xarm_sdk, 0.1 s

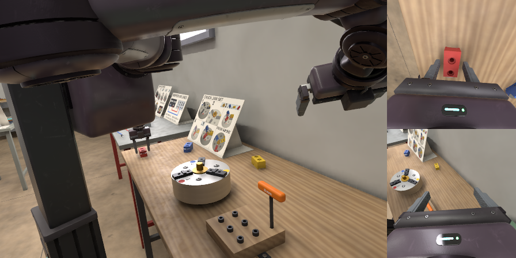R 305 -462 1133, 70 46 -55, 61 -78 12, 110. L 398 516 811, 0 0 -100, 92 -39 0, 56. Base. Camera -198 -628 1232, 63 73 -26, 74 -67 -10
right.set_servo_cartesian([304.7, -461.7, 1132.6, 167.6, -55.6, 48.1])
right.set_gripper_position(850)
left.set_servo_cartesian([397.7, 516.2, 811.3, 179.9, 0.0, 67.3])
left.set_gripper_position(433)
base.move(0.0, 0.0, 0.0)

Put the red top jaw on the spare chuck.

right.set_servo_cartesian([304.4, -461.8, 1132.6, 167.5, -55.7, 48.1])
left.set_servo_cartesian([397.7, 515.8, 803.5, 179.8, -0.1, 67.3])
base.move(0.1, 0.0, 0.0)
